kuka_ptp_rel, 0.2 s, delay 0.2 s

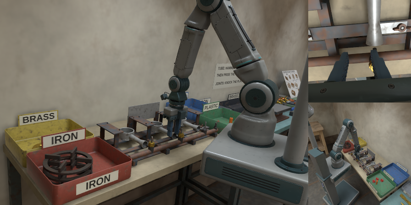R joints 4 29 -5 139 8 12 1, 386 -53 44, 0 -2 -100, -31 -95 1, 38. Torso joints 573. Base. Camera -30 960 470, 45 -86 -26, -87 -48 9

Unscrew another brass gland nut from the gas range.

PTP_REL {A1 1.76, A2 -0.85, A3 0.90, A4 2.84, A5 -0.06, A6 -1.30, A7 -0.75}
GRIP(37.9)
SET_base({forward 0.1, left 0.0, turn_left 0.05})
